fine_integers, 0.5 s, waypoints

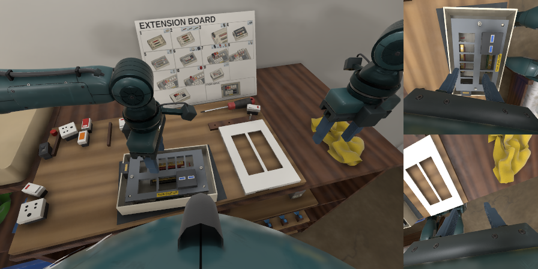R 399 -300 162, 0 -1 -100, 9 -100 1, 60. L 377 106 113, 1 -1 -100, -100 7 -1, 54. Base. Head 0 49. Camera 107 0 503, 66 0 -75, 0 -100 0
39888,-30036,16208,31324,1371,-52,5993,37736,10614,11254,-21472,22917,-140,5375,0,0,0,-37,8510

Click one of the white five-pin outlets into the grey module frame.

39888,-30034,16210,31306,1340,-62,5993,46363,27869,11325,-15197,27500,0,5375,-4,4,3,-55,8507
